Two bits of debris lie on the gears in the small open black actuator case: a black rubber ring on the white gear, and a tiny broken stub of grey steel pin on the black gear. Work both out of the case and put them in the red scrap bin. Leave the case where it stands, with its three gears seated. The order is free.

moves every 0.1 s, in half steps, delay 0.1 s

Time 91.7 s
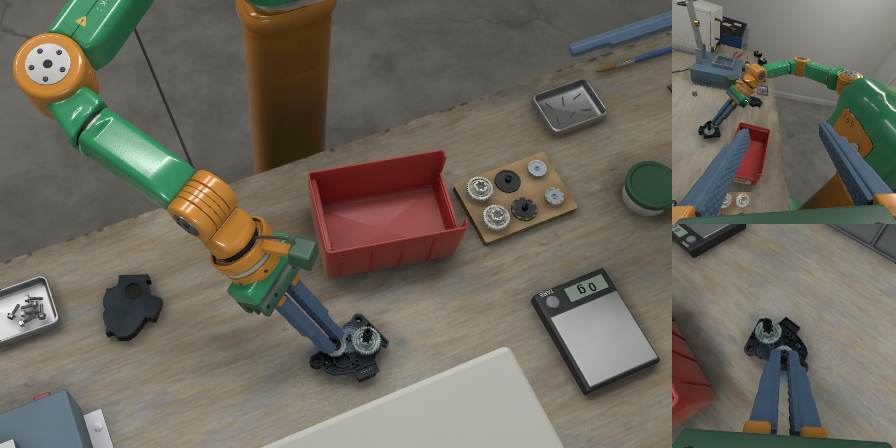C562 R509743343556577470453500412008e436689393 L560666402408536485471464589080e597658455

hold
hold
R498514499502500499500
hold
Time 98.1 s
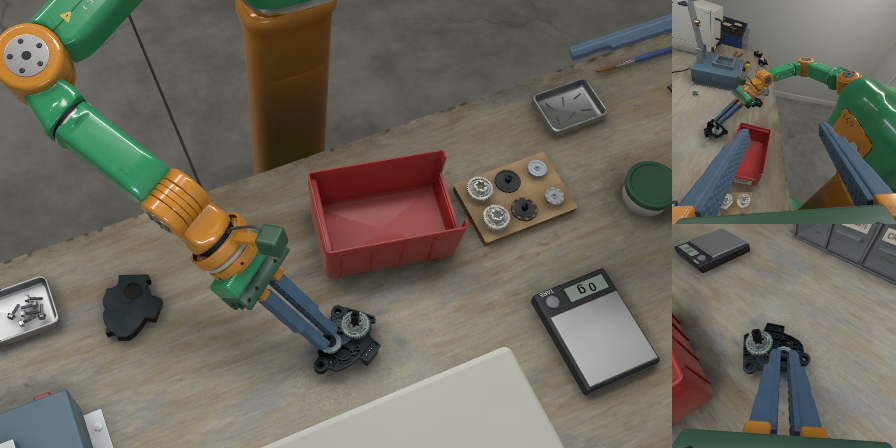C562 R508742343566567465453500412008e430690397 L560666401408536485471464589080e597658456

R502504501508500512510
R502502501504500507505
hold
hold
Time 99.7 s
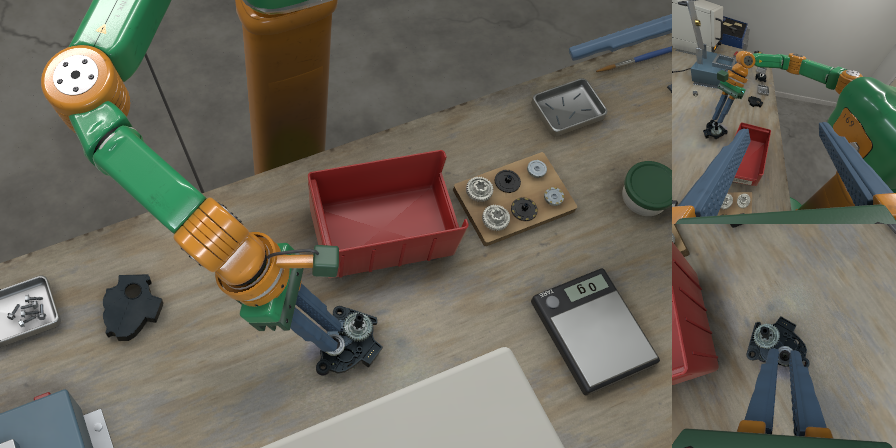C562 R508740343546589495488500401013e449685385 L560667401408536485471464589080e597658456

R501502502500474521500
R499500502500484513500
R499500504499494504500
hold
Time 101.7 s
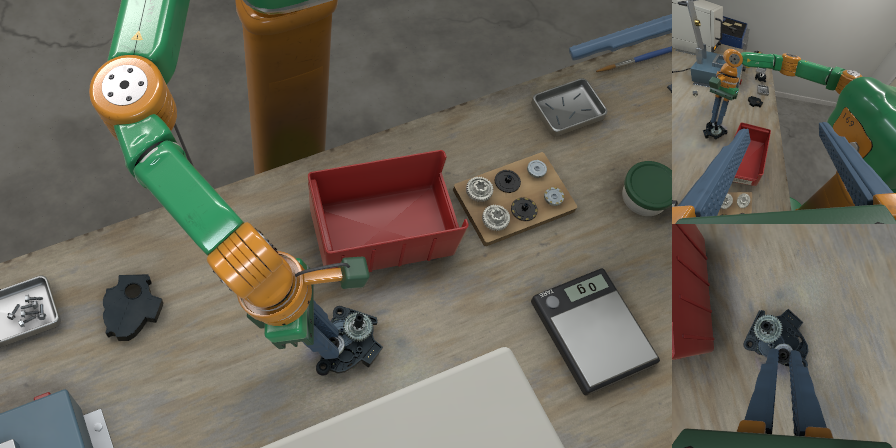C562 R508743342535594501503500400013e457685384 L560667401408536485471464589080e597658456

hold
hold
hold
R499500504499500498500
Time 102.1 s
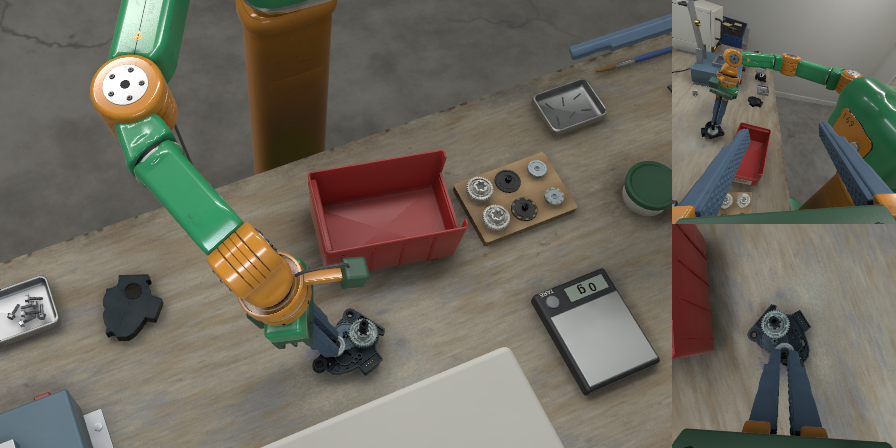C562 R508743342535594501503500400008e457685384 L560667401408536485471464589080e597658456

R499502504
R499504504499500496500
R499504502501500496500
R499506502500500494500
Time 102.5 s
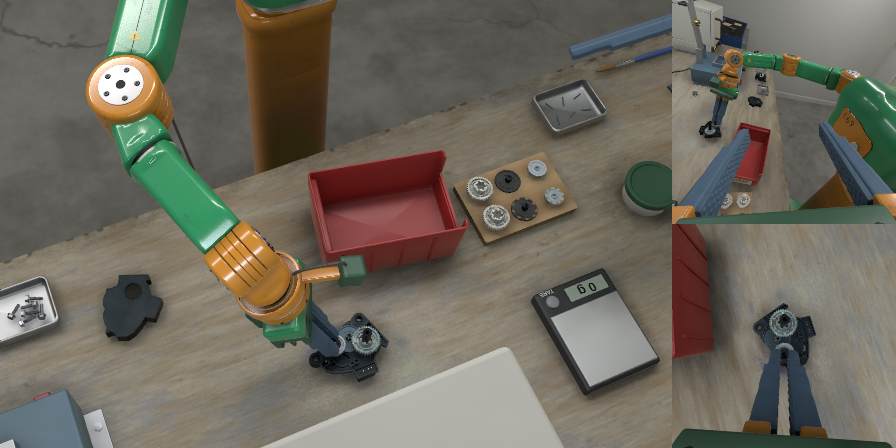C562 R508743342538593501503500400008e456685384 L560666401408536485471464589080e597658456

R499508502500500494500
R501508502500500494500
R500510500502500493500
hold
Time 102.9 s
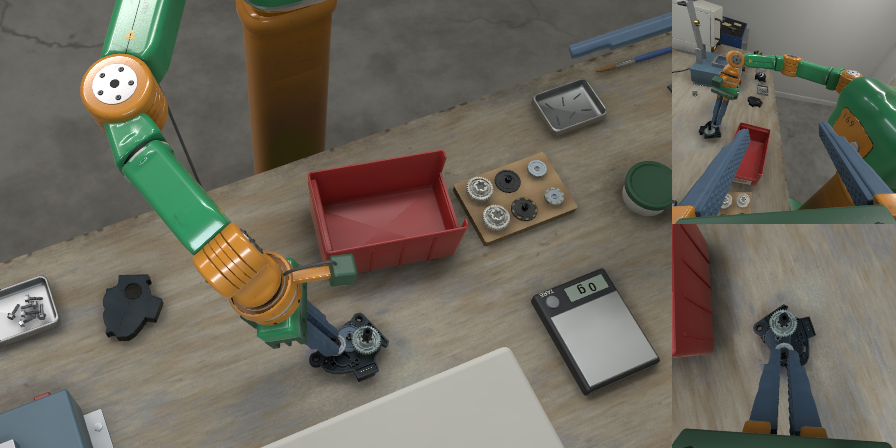C562 R508743342543590502503500400008e455686384 L560666401408536485471464589080e597658456

R500512500501500496500
hold
R502512501501500498500
R502512501501500498500
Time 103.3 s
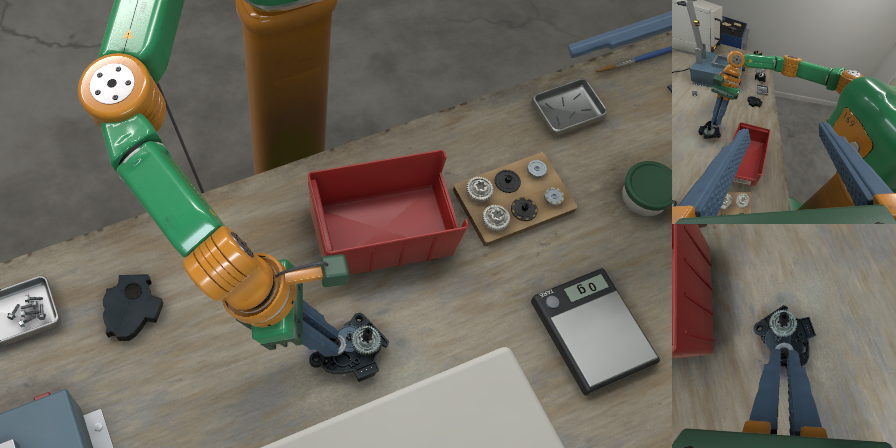C562 R508743343545589502503500400008e454687384 L560667401408536485471464589080e597658455

hold
hold
R502512501500500500500
hold
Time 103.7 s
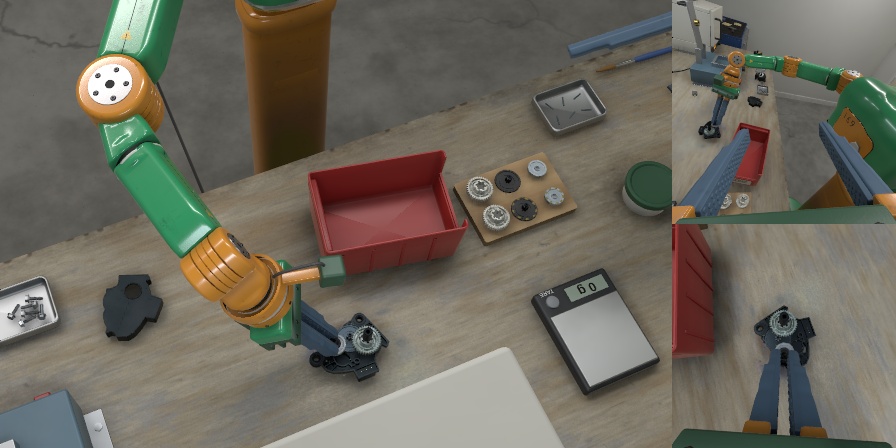C562 R508743343546589501504500400008e454687385 L560667401408536485471464589080e597658455

R502512501499500498500
hold
R502512501502500499500
R502512499502500499500
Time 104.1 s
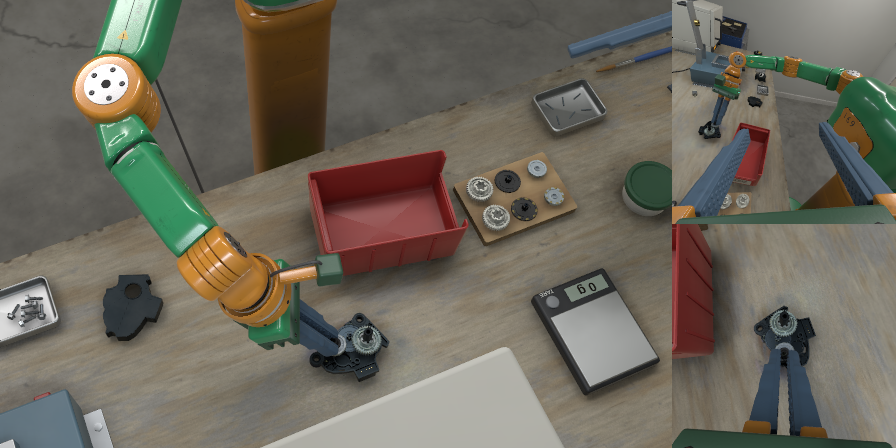C562 R508743343547588502504500400008e453687385 L560666401408536485471464589080e597658456

hold
hold
R502512501500500500500
hold
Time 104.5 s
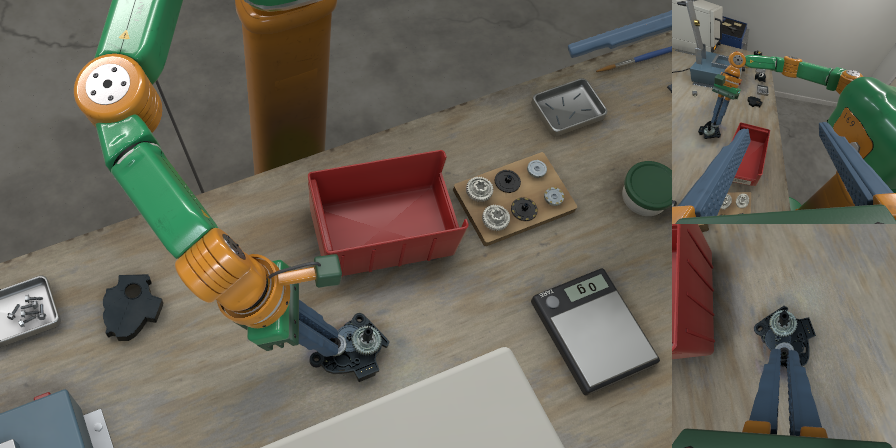C562 R508743343548588501504500400008e453688385 L560666401408536485471464589080e597658456

hold
hold
R502512501502500499500
hold
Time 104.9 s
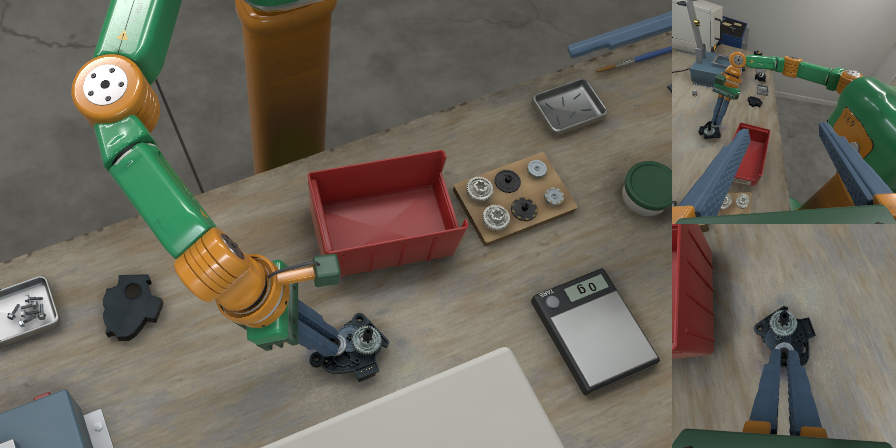C562 R508743343548588502504500400008e453688385 L560666401408536485471464589080e597658455

hold
R504512501500500500500
R504512501499500498500
R502512499
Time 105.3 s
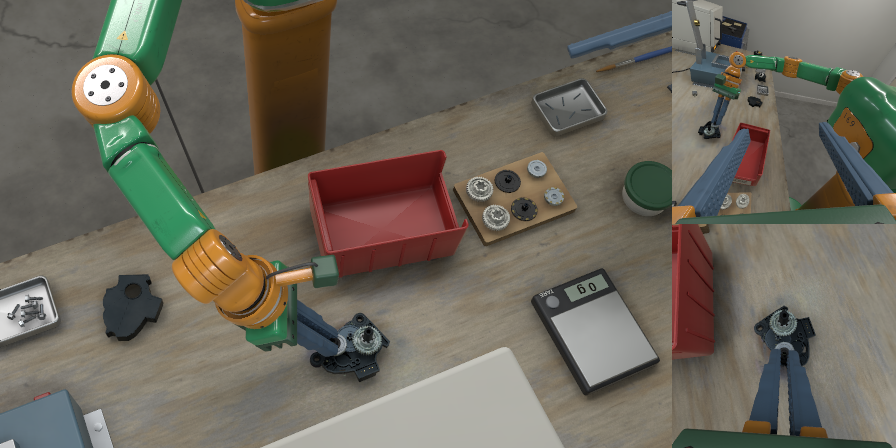C562 R508743343550587502504500400008e452688385 L560666401408536485471464589080e597658455

hold
R502512499500500500500
hold
R502512499502500499500
R502512499502500499500
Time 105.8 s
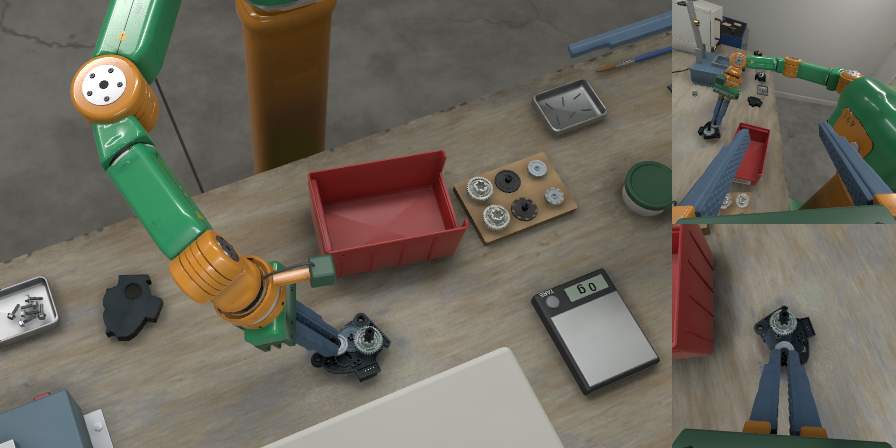C562 R508744343550586502504500400008e452688385 L560666401408536485471464589080e597658456

hold
R502510499499500498500
hold
hold
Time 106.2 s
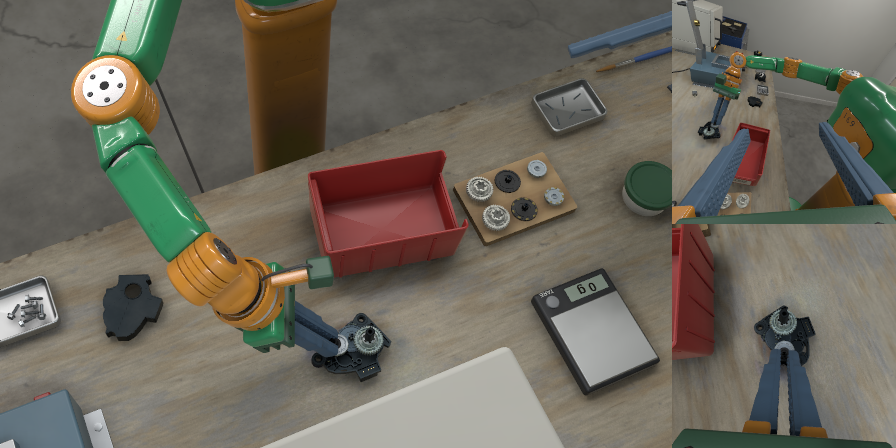C562 R508744343552585502504500400008e452689385 L560666401408536485471464589080e597658455

hold
R500510500500502500500
hold
R500510500499500498500
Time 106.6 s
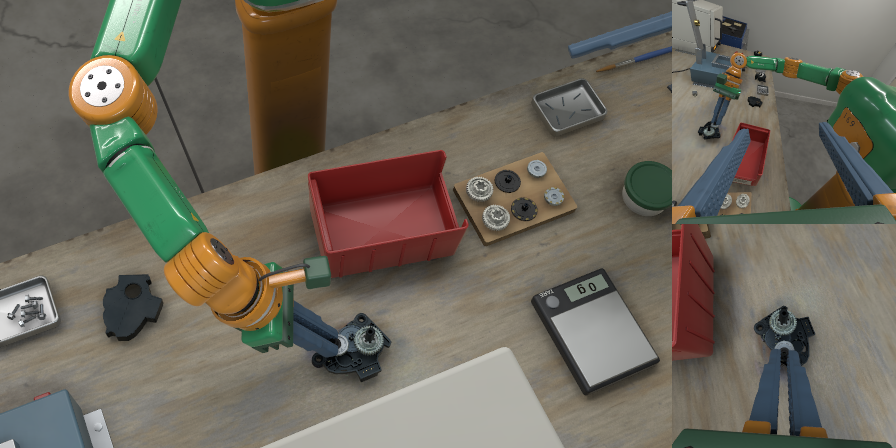C562 R508744343553585502503500400008e451689385 L560666401408536485471464589080e597658455

hold
hold
R500510500500500500500
hold
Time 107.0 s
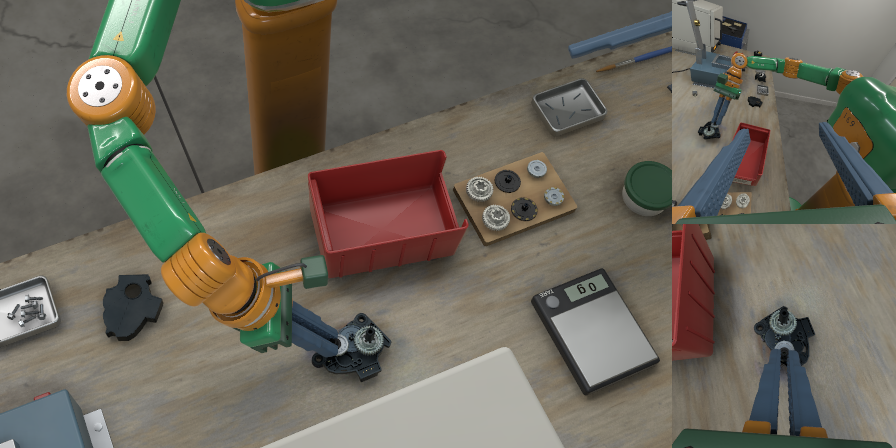C562 R508744343554584502504500400008e451689386 L560666401408536485471464589080e597658455

hold
R500510500502500499500
hold
R500510500500500500500
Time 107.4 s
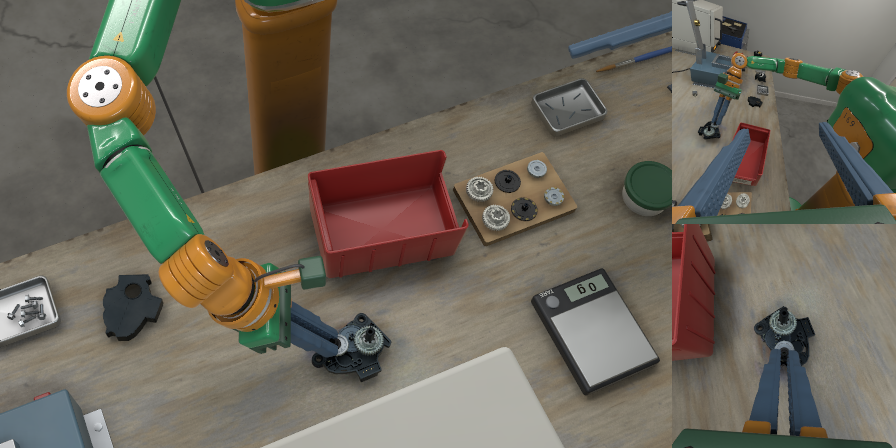C562 R508744343555584502504500400008e451689386 L560666401408536485471464589080e597658455

hold
R500510500500500500500
hold
hold
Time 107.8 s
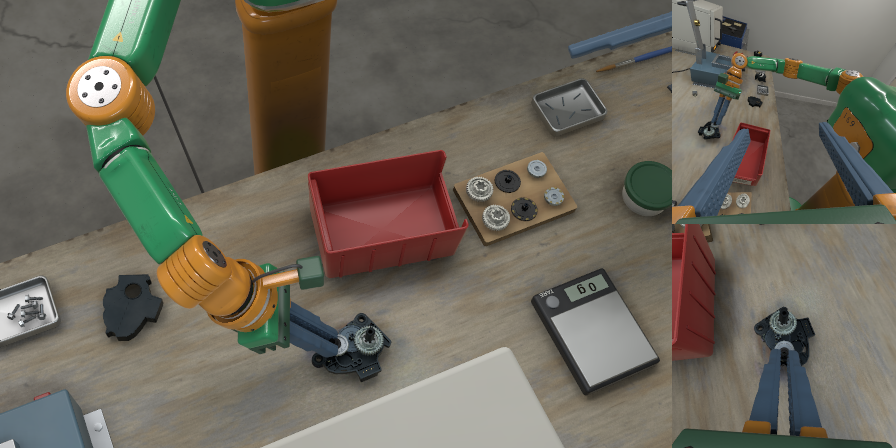C562 R508744343556583502504500400008e451689386 L560666401408536485471464589080e597658455

hold
R500510500500500500500
hold
R500512500500502500500
R500512500500502500500
R500512500500500500500
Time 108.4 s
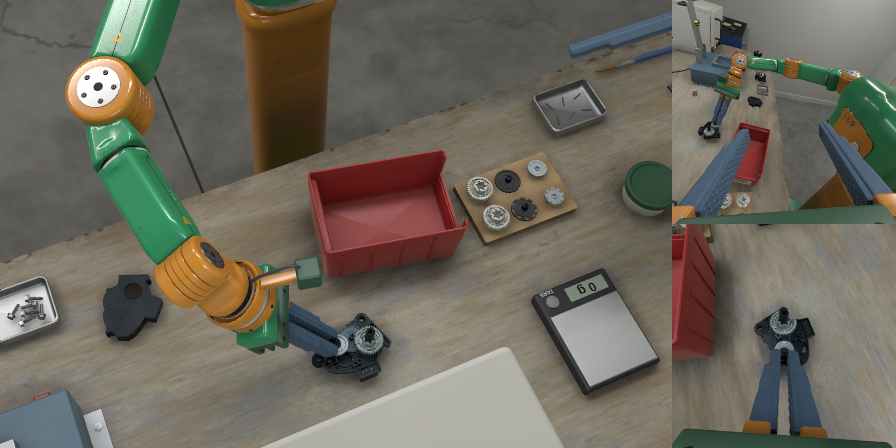C562 R508744343557582502503500400008e450690386 L560666401408536485471464589080e597658455

hold
R500512500500500500500
hold
R500512500500500500500
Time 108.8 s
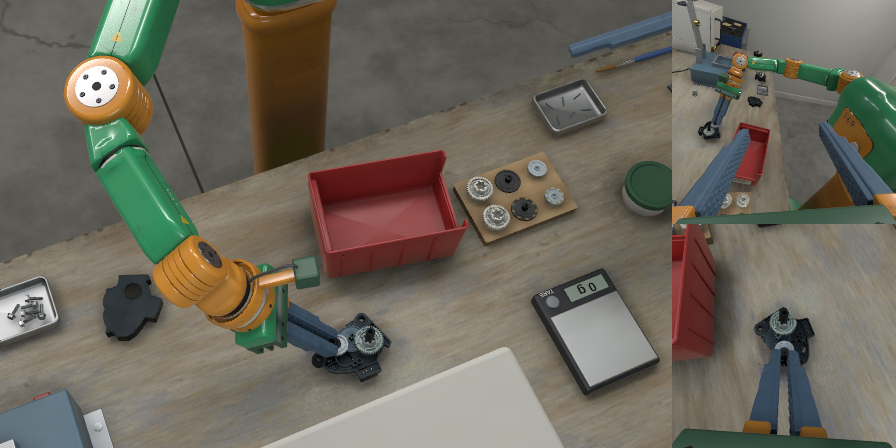C562 R508744343558582502503500400008e450690386 L560666401408536485471464589080e597658455

R500512500502500499500
hold
R500512500500500500500
hold
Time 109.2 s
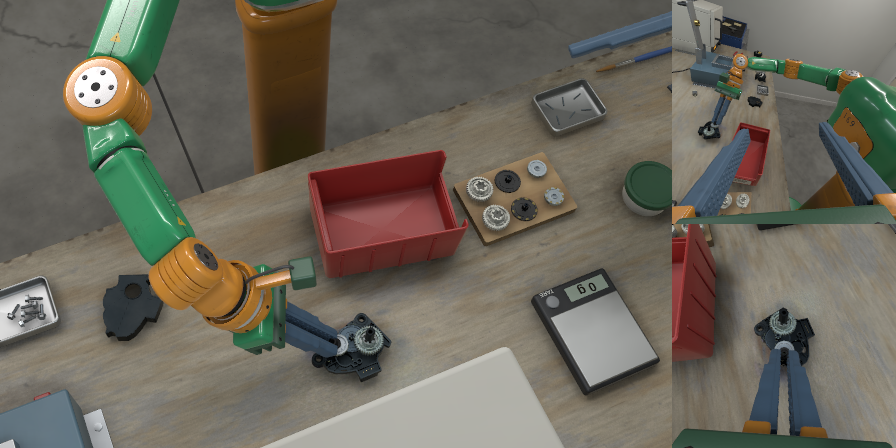C562 R508744343559581502503500400008e449690386 L560666401408536485471464589080e597658455

R500512500500500500500
hold
hold
R500512500500500500500
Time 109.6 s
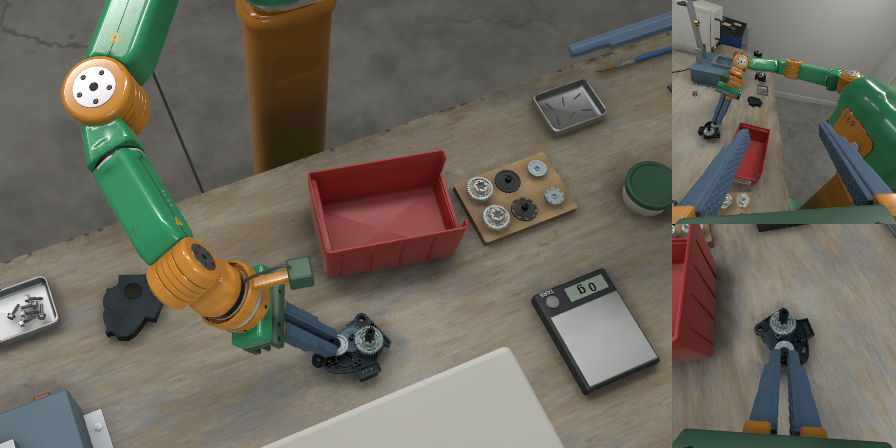C562 R508744343560580502503500400008e449691387 L560666401408536485471464589080e597658455

hold
hold
R500512500500500500500
hold
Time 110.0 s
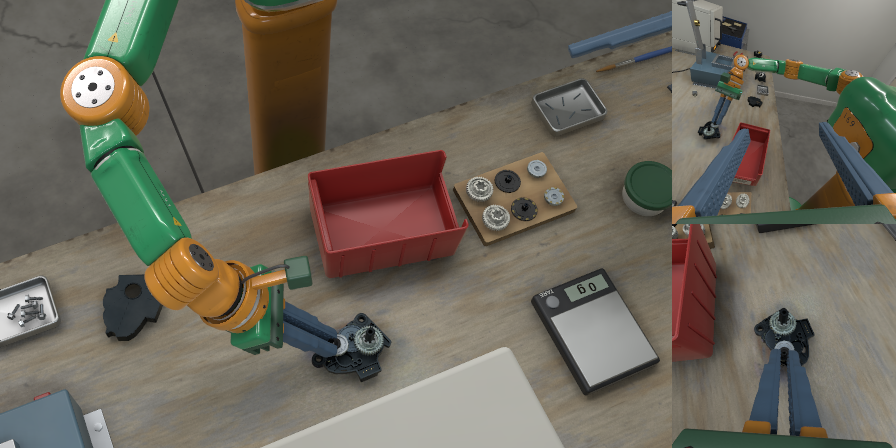C562 R508744343561579502503500400008e449691387 L560666401408536485471464589080e597658455

R500512500502500499500
hold
hold
R500512500500500500500
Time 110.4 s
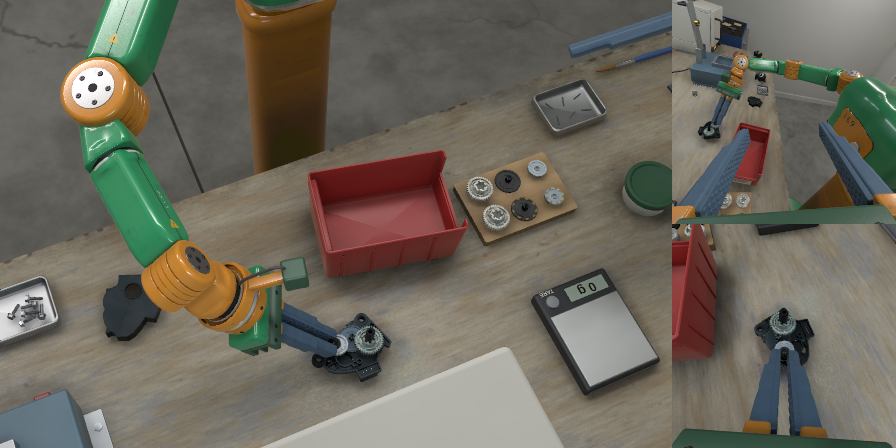C562 R508744343562579502503500400008e449691387 L560666401408536485471464589080e597658455

hold
hold
hold
hold
R500512500500500500500
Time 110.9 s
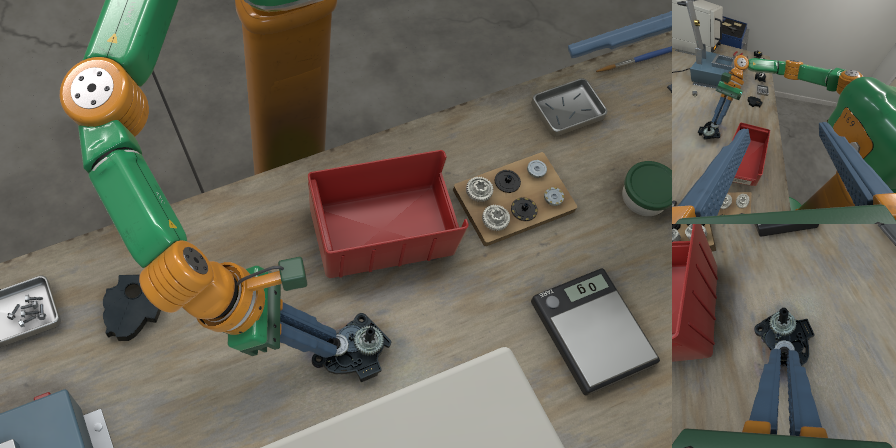C562 R508744343563578502503500400008e449691387 L560666401408536485471464589080e597658455

hold
R500512500500500500500
hold
R502512499500500500500
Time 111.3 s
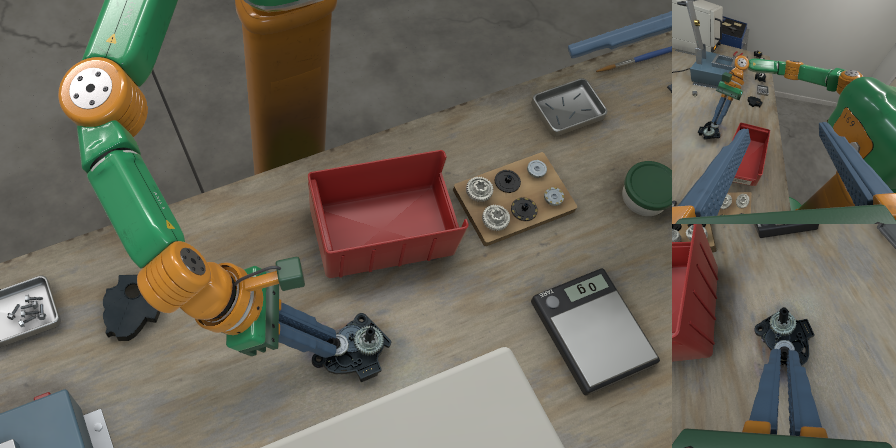C562 R508744343564577502504500400008e448692387 L560666401408536485471464589080e597658455

hold
hold
R500512500500500500500
hold
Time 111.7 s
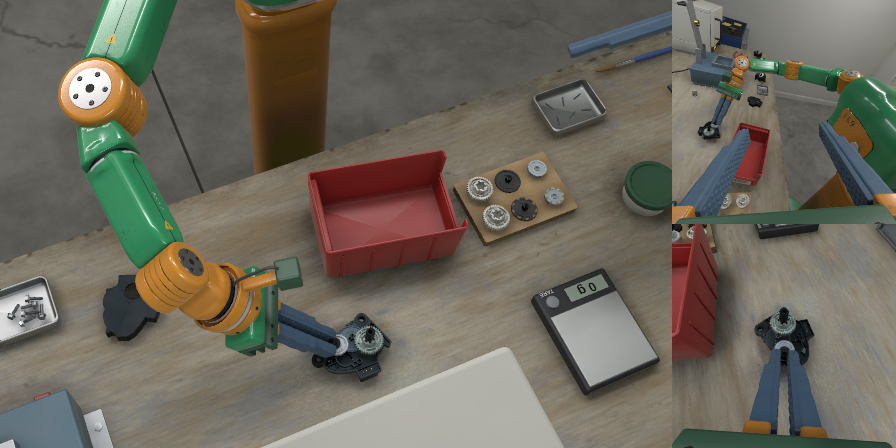C562 R508744343565576502504499400008e448692387 L560666401408536485471464589080e597658455

hold
R502512499502500499500
hold
hold
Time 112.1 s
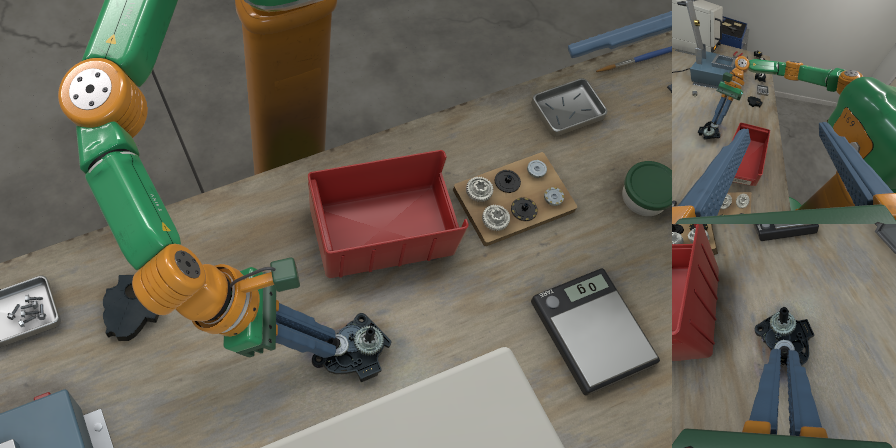C562 R508744343566575503504500400008e448692387 L560666401408536485471464589080e597658455

hold
R502512499500502500500
hold
hold
hold
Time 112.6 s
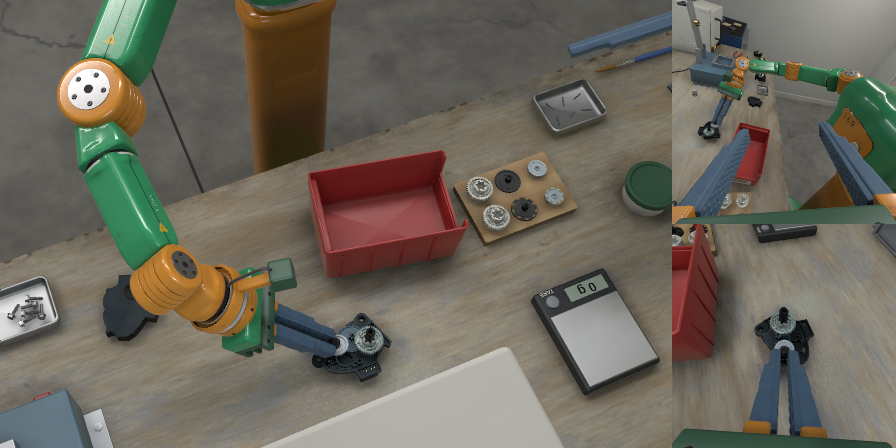C562 R508744343567574502503500400008e448693388 L560666401408536485471464589080e597658455

R502512499500500500500
hold
hold
R502512499501500502500
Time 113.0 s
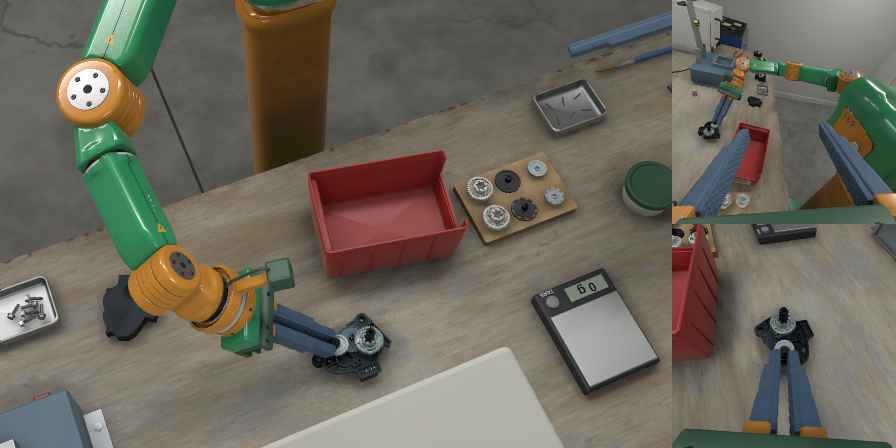C562 R508744343568574502503500400008e447693388 L560666401408536485471464589080e597658455

R502512499500500500500
hold
R502512499500500500500
hold
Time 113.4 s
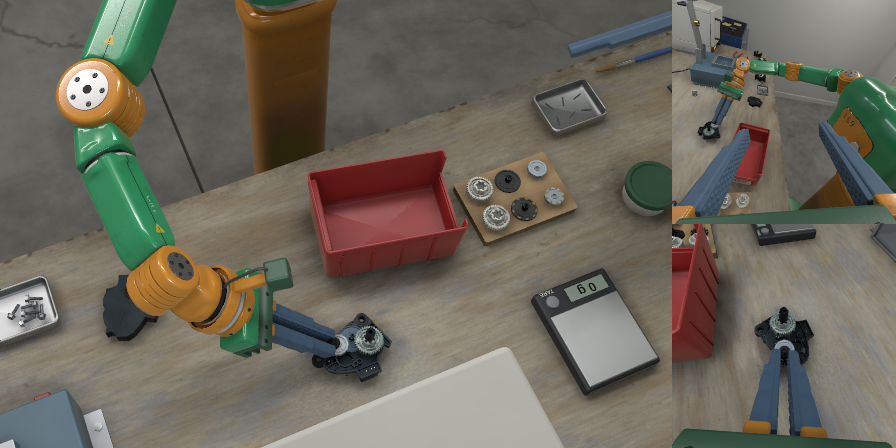C562 R508744343569573502503500400008e447693388 L560666401408536485471464589080e597658455

hold
R501506502
R501502502
R501498502
